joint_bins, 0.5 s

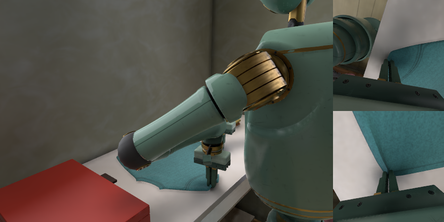R joints 37 37 -54 115 89 -125 3, 382 -174 794, 0 0 -100, 99 16 0, 5. L joints 61 31 -98 130 84 -110 56, 257 88 794, -1 -1 -100, 99 17 -1, 5. Torso joints 314. Base. Camera -160 752 1312, 65 -70 -32, -74 -67 -3

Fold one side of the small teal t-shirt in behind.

133 129 126 131 136 123 134 16 138 128 130 136 144 123 134 14 128 128 128 128
